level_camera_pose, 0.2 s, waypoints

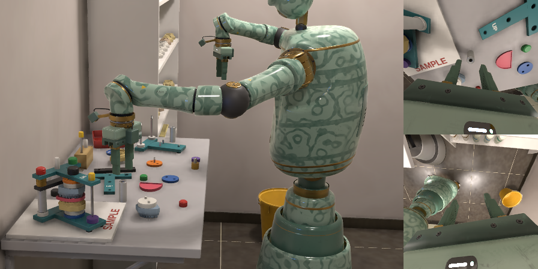R 94 439 2420, 0 100 -1, -26 1 96, 60. L -198 537 1525, 1 100 1, 53 -1 85, 43. Base. Camera 1486, 1 28 96, 100 -3 0
R524610855500600499474501596060 L450634631501600501553499585043 B500500500

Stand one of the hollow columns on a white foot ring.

L450636631
